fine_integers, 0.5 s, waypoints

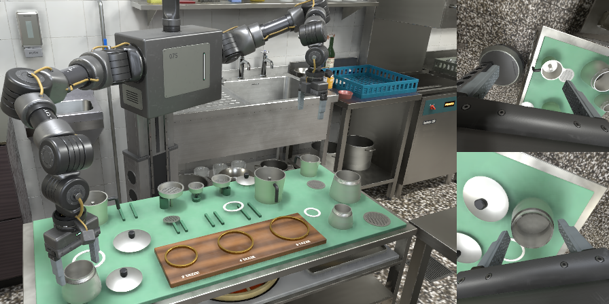R 473 -631 84, 0 0 -100, 17 -98 0, 83. L 441 339 236, 0 0 -100, 95 -31 0, 110. Base. Camera 1228 -940 727, -62 66 -41, 72 69 3
47265,-63120,8373,-31290,-2752,-39,8300,44074,33901,23615,25453,18400,-102,11000,0,0,0

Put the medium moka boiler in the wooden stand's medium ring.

47293,-63082,8348,-31290,-2750,-66,5682,44044,33930,23615,25449,18397,-103,11000,-3,0,-5
